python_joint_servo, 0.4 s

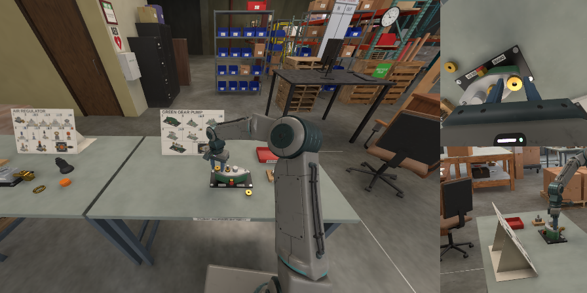R joints 2 39 41 91 -29 62 65, 560 228 90, 1 -2 -100, 32 95 -2, 41. Torso joints 483. Camera 10 159 649, 80 8 -60, 10 -99 0
arm.servo_j([0.041, 0.672, 0.711, 1.585, -0.512, 1.076, 1.140])
arm.gripper.move(0.041)
torso.move(0.483)

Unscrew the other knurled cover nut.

arm.servo_j([0.004, 0.647, 0.645, 1.591, -0.457, 1.054, 1.382])
arm.gripper.move(0.020)
